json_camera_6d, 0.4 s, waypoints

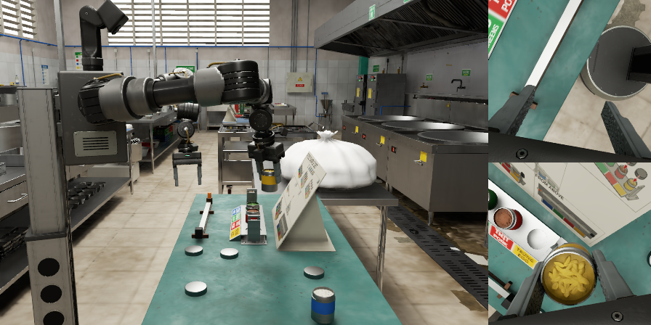R 85 50 1332, 16 91 39, 78 12 -61, 53. L -222 81 1619, 7 100 -6, -96 5 -27, 80. Base. Camera 543, 0 -98 -19
{"right": {"position": [0.085, 0.050, 1.332], "rotation": [0.599, -0.400, 0.693, 0.784, 0.120, -0.609], "gripper": 0.053}, "left": {"position": [-0.222, 0.081, 1.619], "rotation": [0.269, -0.072, -0.960, -0.961, 0.050, -0.273], "gripper": 0.080}, "base": [0.000, 0.000, 0.000]}

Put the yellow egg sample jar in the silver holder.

{"right": {"position": [0.041, 0.107, 1.421], "rotation": [0.520, -0.412, 0.748, 0.843, 0.109, -0.526], "gripper": 0.043}, "left": {"position": [-0.222, 0.080, 1.619], "rotation": [0.265, -0.074, -0.961, -0.962, 0.051, -0.269], "gripper": 0.080}, "base": [0.000, 0.000, 0.000]}
